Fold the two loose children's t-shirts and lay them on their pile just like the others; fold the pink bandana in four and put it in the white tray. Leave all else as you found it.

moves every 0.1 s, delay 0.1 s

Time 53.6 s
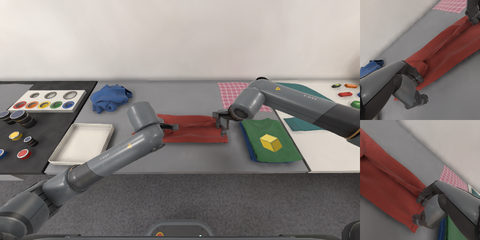C550 R545623339500598480500520598032t516523623i526571625m506571625r485571621e616558272 L478623326500598480500480402032t517477624i526429625m506429625r485428621e407603264 E500550

R500491498502500500500 L500492498502500500500
R500495500501500500500 L500495500
R500498500
hold
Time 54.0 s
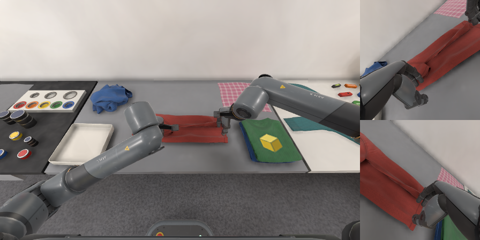C550 R545620338500599483500517599032t516523623i526571625m506571625r485571621e617556271 L478620325500598483500483402032t517477624i526429625m506429625r485428621e406602264 E500550

hold
R501495500501500500500 L498495502501503500500
R503489501502500500500 L495488505502507499500
R505482501503500499500 L493482508503512499500
R505478500504500499500 L491478510504515498500
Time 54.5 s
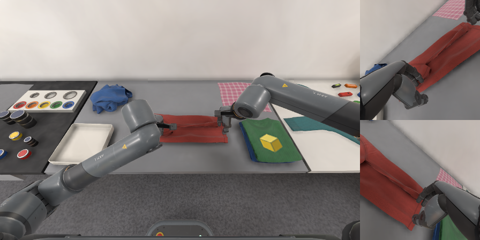C550 R546617339499599484500516599032t516523623i526571625m506571625r485571621e618555270 L477618326500599484495484401032t517477624i526429625m506429625r485428621e405601264 E500550

R506478501504500500500 L490477512504516498500
R506480501503499500500 L491478512504516498500
R506482501503499500500 L493481514503516498500
R505485501503498500500 L493483514503516499500
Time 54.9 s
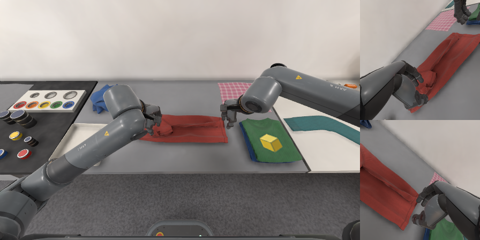C550 R548608339500599490500510599032t516523623i526571625m506571625r485571621e620549267 L474608331500599490472490405032t517477624i526429625m506429625r485428621e400597265 E500550

R505487501502497500500 L493485514502516499500
R505487501502496500500 L492486515502517499500
R505487501502496500500 L493486515502517499500
R505488501502497500500 L494486515502516499500
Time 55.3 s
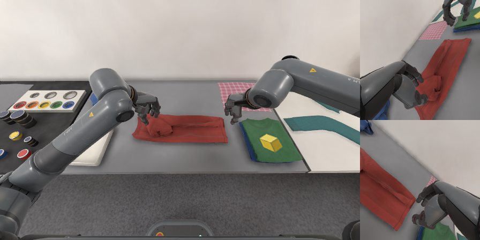C550 R550602340501600494495506600032t516523623i526571625m506571625r485571621e621545263 L470602338499600493449494415032t517477624i526429625m506429625r485428621e397592267 E500550

R505489501502497501500 L494487516502516500500
R505490500501496501500 L494488516502516500500
R505491500501496500500 L495489516502517499500
R505492501502496500500 L495490517501517499500
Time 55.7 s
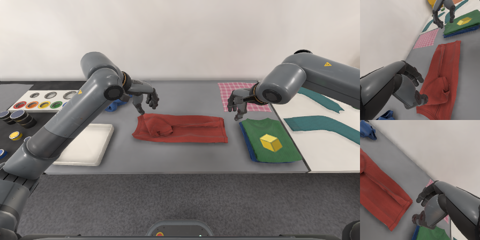C550 R553597340500600497490504599032t516523623i526571625m506571625r485571621e623542260 L468596345498600496429496430032t517477624i526429625m506429625r485428621e396588272 E500550

R504494501502496500500 L495491518502516499500
R504496500502497500500 L496493517502516499500
R504497500501498500500 L497495514502513499500
R502498500501498500500 L498497510501509500500
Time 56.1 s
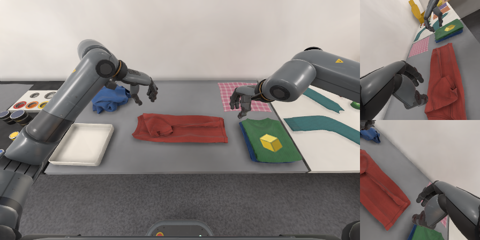C550 R554594340501600499484501599032t516523623i526571625m506571625r485571621e624539256 L466592352500600499413499450032t517477624i526429625m506429625r485428621e398584278 E500550

R501499500 L499499505
R500500500 L499499501500501500500
hold
hold
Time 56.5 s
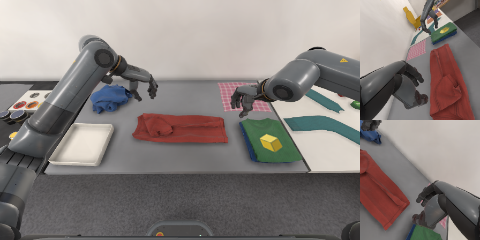C550 R555594340501600500482500598032t516523623i526571625m506571625r485571621e624539255 L465591355500600500410500457032t517477624i526429625m506429625r485428621e399582280 E500550

hold
R499501499500500501500
R496502497499501504500
R492503494497503507500 L500500500
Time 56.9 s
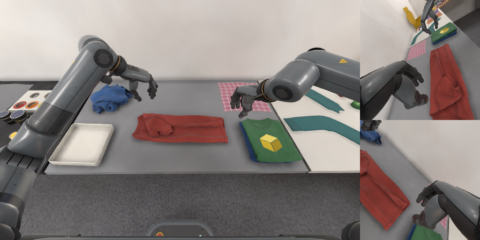C550 R554594340499600500483500598032t516523623i526571625m506571625r485571621e624539255 L465591355500600500410500457032t517477624i526429625m506429625r485428621e399582280 E500550

R487504491495505510500
R482505489493506513500
R477506486491508517500
R474506483489511520500
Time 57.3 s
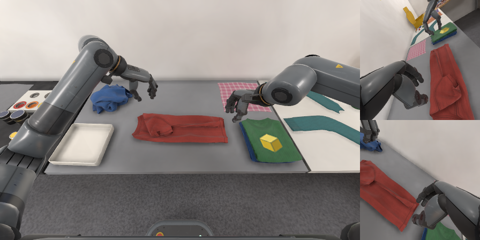C550 R547596336482598492490506599032t516523623i526571625m506571625r485571621e624540255 L465591355500600500410500457032t517477624i526429625m506429625r485428621e399582280 E500550

R471505480487513523500
R469502479484515525500
R468499479480518528500
R468497480477521529500
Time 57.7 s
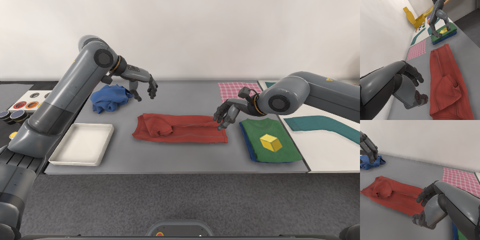C550 R533597327446582480505527596032t516523623i526571625m506571625r485571621e624543254 L465591355500600500410500457032t517477624i526429625m506429625r485428621e399582280 E500550

R468494481474523530500
R470490483470525532500e502508495
R474488486466528532500
R478488491462530533500
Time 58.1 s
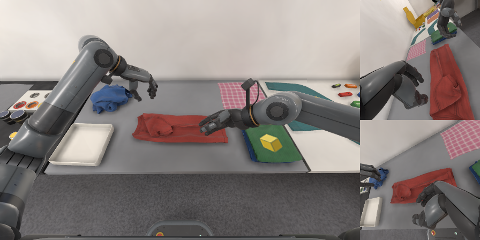C550 R518592319410538482515569571032t517523623i526571625m506571625r485571621e625547253 L465591355500600500410500457032t517477624i526429625m506429625r485428621e399582280 E500550

R482488495458531533500
R489489501454533533500
R495491507450535534500
R501495514446537536500
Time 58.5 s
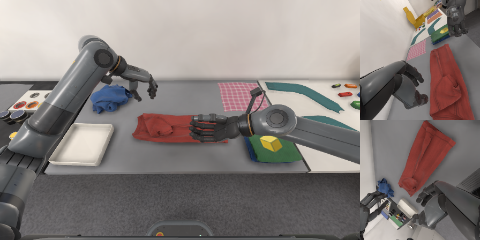C550 R511586319403489522491599510032t517523623i526571625m506571625r485571621e626552250 L465591355500600500410500457032t517477624i526429625m506429625r485428621e399582280 E500550

R509500521444539537500
R517504528445539536500
R525507535451539534500
R532510540459538530500
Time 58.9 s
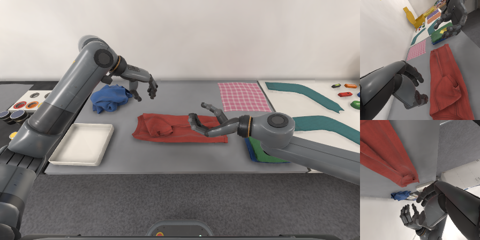C550 R518586332444490582432562460032t517523623i526571625m506571625r485571621e626558246 L465591355500600500410500457032t517477624i526429625m506429625r485428621e399582280 E500550

R538511542466536524500
R542511543473534519500e497513502
R545511541477533514500e496515504
R543513534478529509500e496514506
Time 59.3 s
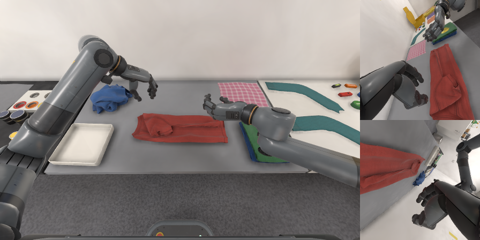C550 R536592351492524597402517487032t517523623i526571625m506571625r485571621e625563246 L465591355500600500410500457032t517477624i526429625m506429625r485428621e399582280 E500550

R541513528479526506500e495512509
R535515519478521505500e494512510
R528517511477517504500e494512510
R520517501477513504500e494511510
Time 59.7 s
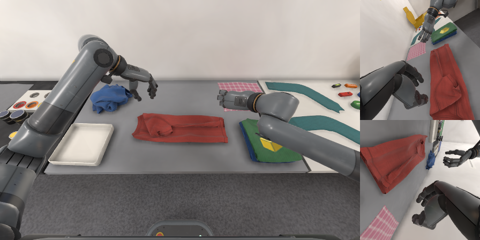C550 R554600361520556580402508519032t517523623i526571625m506571625r485571621e623568249 L465591355500600500410500457032t517477624i526429625m506429625r485428621e399582280 E500550

R513517494476510504500e494509511
R506515488476506505500e495508509
R500512483476502506500e494507510
R495509479477499506500e495507508
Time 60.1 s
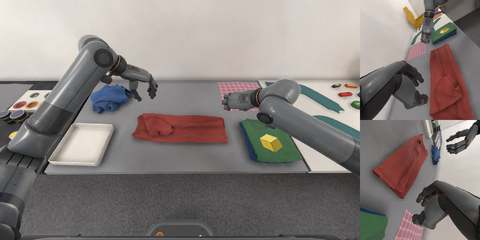C550 R559608356524582552405510528032t517523623i526571625m506571625r485571621e620572253 L465591355500600500410500457032t517477624i526429625m506429625r485428621e399582280 E500550

R492505477479497505500e495506508
R490502476481495506500e495505508
R489498477482494506500e495504508
R489496478484493506500e495504508
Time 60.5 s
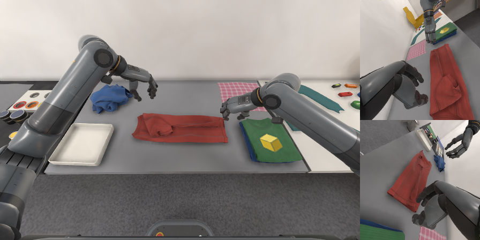C550 R555611345514596526402509519032t517523623i526571625m506571625r485571621e618575256 L465591355500600500410500457032t517477624i526429625m506429625r485428621e399582280 E500550

R490495480487492505500e496504507
R491493482489493505500e496504506
R492493484490494505500e497503504
R494494487492494504500e497502504
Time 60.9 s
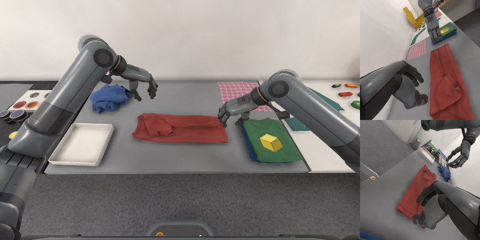C550 R551609337505599510400505508032t517523623i526571625m506571625r485571621e617577259 L465591355500600500410500457032t517477624i526429625m506429625r485428621e399582280 E500550

R496495489494495503500
R497496493496496502500
R498498496498498501500
hold
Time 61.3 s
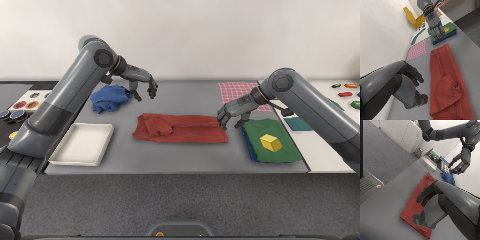C550 R549606332500600501400500500032t517523623i526571625m506571625r485571621e616577260 L465591355500600500410500457032t517477624i526429625m506429625r485428621e399582280 E500550

hold
hold
R500501500 L510501502500502500500
R500502500 L522501504500505500500
R501505500 L535502505500507500500
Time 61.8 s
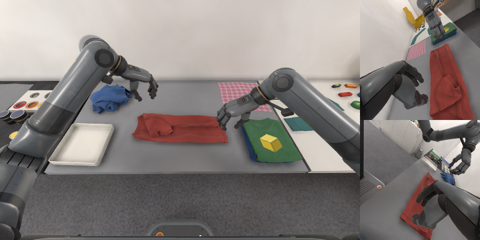C550 R549607332500600500400500500032t517523623i526571625m506571625r485571621e616577260 L467591356500600500409500458032t517477624i526429625m506429625r485428621e400582281 E500550

R501507500499500500500 L544504506500508500500
R501507500 L547506506500509500500
R500506500 L547507506501510500500
R500507499 L546508505501510500500
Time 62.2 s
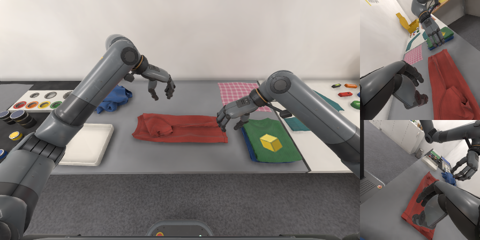C550 R549609332500600500400500500032t517523623i526571625m506571625r485571621e615578260 L484593358500600499405499470032t517477624i526429625m506429625r485428621e410581290 E500550

R499507499 L545509504500509500500
R499507500 L544510503500509499500
R500506500 L544511502501509499500
R500506500 L546512501501508500500
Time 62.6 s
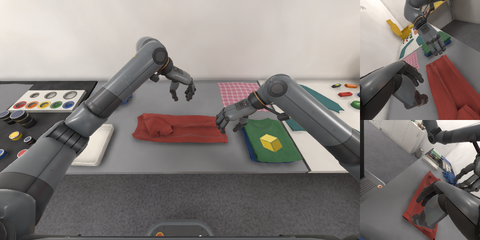C550 R549612332500600499400500500032t517523623i526571625m506571625r485571621e615579259 L504597360499600499401499484032t517477624i526429625m506429625r485428621e424579297 E500550

R500506500 L546513500500506500500
R500507500 L548515499500505499500
R500507500 L550517498501504499500
R500507499 L548519498501503500500
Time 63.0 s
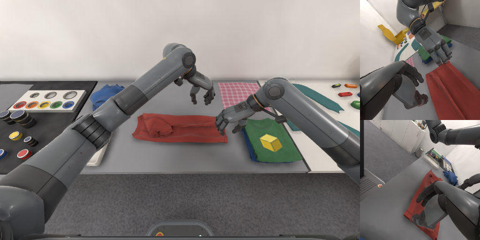C550 R549615332500600500400500500032t517523623i526571625m506571625r485571621e615580259 L524603360500600499400500494032t517477624i526429625m506429625r485428621e439577301 E500550

R500507499 L544521498501503500500
R500507500 L534522499501503499500
R500507500 L523522499500502499500m500501500r500501500
R499508500 L514521500
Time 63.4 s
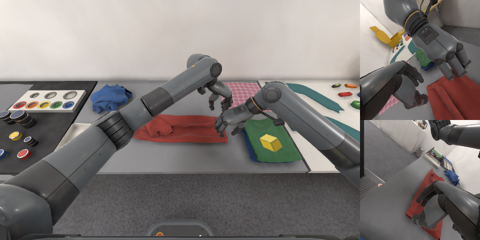C550 R549618332500600499400500500032t517523623i526571625m506571625r485571621e614581258 L543612359499600500400499499032t517477624i526429625m506429625r485428621e455575302 E500550

R499509500 L510520500
R499507500 L506517500
R500505500 L503513499
hold
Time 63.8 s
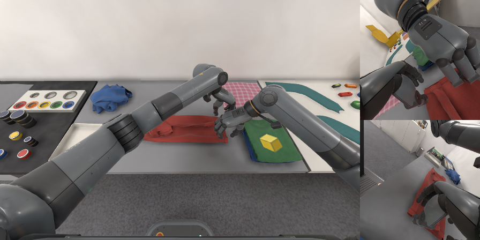C550 R549621332500600499400500500032t517523623i526571625m506571625r485571621e614582258 L548620359500600499400500500032t517478624i526429625m506430624r485429621e461576300 E500550

R500501499 L500502499
hold
L500500500
hold
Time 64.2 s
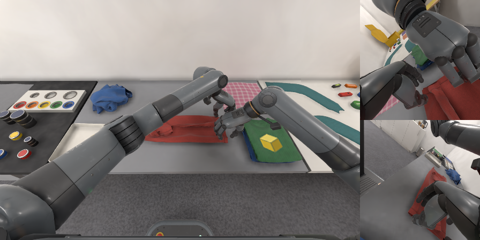C550 R549623331500600500400500500032t517523623i526571625m506571625r485571621e614583258 L549623359500600500400500500032t517478624i526429625m506430624r485429621e462576300 E500550

R500500500 L500500500
R500504500 L500504500
R500508499 L500509500
R499510499 L500511500
R499510499 L500511500
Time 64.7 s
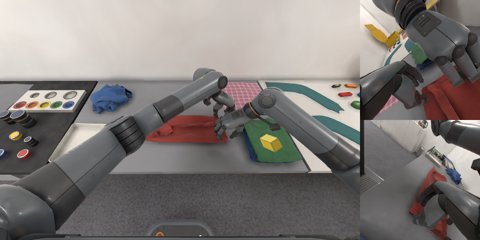C550 R549624331500600500400500500032t517523623i526571625m506571625r485571621e614583257 L549625359500600500400500500032t517478624i526429625m506430624r485429621e462577299 E500550

R500510499 L500510500
R500509499 L500510499
R500506499 L500508500
R499504500t500502500i500498500m500498500r500498500 L499505500t500497500i500502500m500502500r500502500
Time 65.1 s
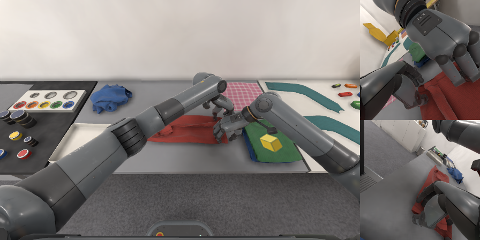C550 R549629331500600499400500500032t517523623i526571625m506571625r485571621e613584257 L549629359500600500400500500032t517478624i526429625m506430624r485429621e463578298 E500550

R500504500t501506499i500497499m500499500r501494500 L499503500t501491498i500504499r501506500
R500503500t500502500i500498500m500499500r500498500 L500504500t501483496i499509498m500504499
Rt500505499i500497499r500495500 Lt502479494i499511497m500506498
Rt501510498i500494499m500498500 Lt501486497i499507499r500502500
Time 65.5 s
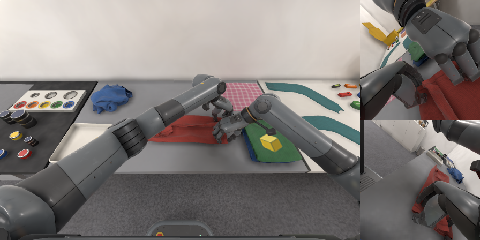C550 R549629331500600500400500500026t517527623i525568624m506569624r486567621e613585257 L549631359500600500400500500022t517471622i525433624m506432624r486434621e464578299 E500550

Rt501514497i499492498m500497500 L500503501t501496500i500502500m500503500r500502500
Rt501510498 Lt500503502i500499501r500503500
R501503500t500503500i500498500r500498500 L500502500t500505502i500499501r500504500
Rt500498501m500499501r500497500 L500503500t499506502i500499501r500504500
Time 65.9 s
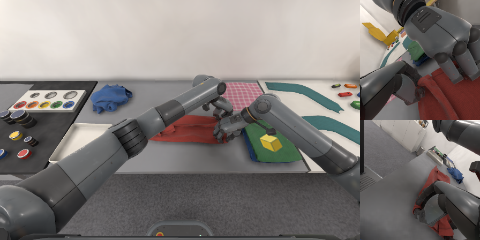C550 R549629331500600500400500500009t518538621i525561623m506566623r486564621e613585257 L549631359500600500400500500006t518460620i525439623m506436624r486437621e464578298 E500550

Rt499495501i500502501 Lt499506502
Rr500497500 L499504501t499507502
R500503500t500496501 Li500499500r500501500
Rt500497501 L498504501
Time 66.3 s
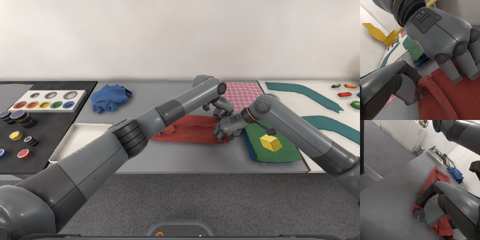C550 R549630331500600500400500500012t517535622i525562624m506565623r486561621e613585257 L549631359500600500400500500008t518462621i525438624m506436624r486441621e464578299 E500550

Rt500497502i500502501r500501500 Lt499507502i500498501m500500501r500499500
Rt500496501i500503501m500502502r500505500 Lt499509502i500497501m500498501r500495500
Rt500495501i500504501r499506500 Lt499510503i500496501m500497501r499492500
Rm500503502 Lt499510502m500497500
R500504500i500503500r500503500 Lt500511502i500496500
